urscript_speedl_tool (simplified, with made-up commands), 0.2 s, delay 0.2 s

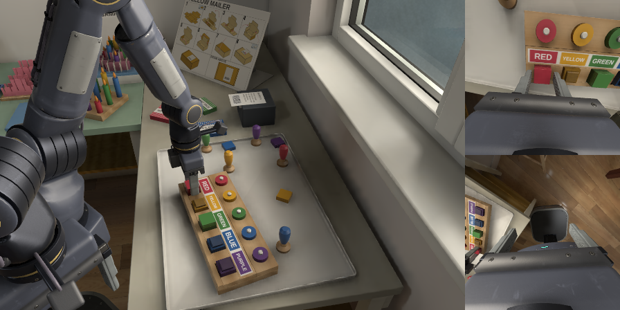R -213 437 224, 0 100 0, -64 0 -77, 110. L -116 631 661, 0 100 0, 35 0 -94, 44. Base. Camera 688, -1 63 77, 100 2 0

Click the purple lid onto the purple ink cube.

right: speedl(in_tool([0.000, 0.002, 0.000, 0.00, 0.00, 0.00]), a=5)
right: rq_move(0)
left: speedl(in_tool([0.087, -0.039, -0.126, 0.00, 0.00, 0.00]), a=5)
left: rq_move(153)
set_base([0.000, 0.000, 0.00])
